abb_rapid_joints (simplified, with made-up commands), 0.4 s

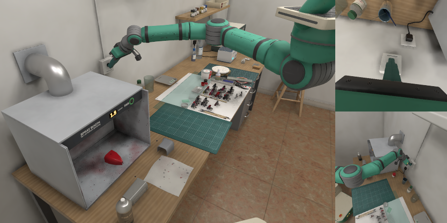R joints -12 93 -97 66 -114 50 -136, 740 625 290, 50 49 -71, -70 71 -1, 0. Camera -476 597 770, 80 -20 -56, -24 -97 1
MoveAbsJ [-11.5,93.3,-96.8,65.8,-113.9,49.7,-135.6], v10, fine, tool0;
g_MoveTo 0.0;

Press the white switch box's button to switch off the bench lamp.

MoveAbsJ [-11.3,93.3,-96.9,66.2,-114.3,49.4,-135.1], v10, fine, tool0;
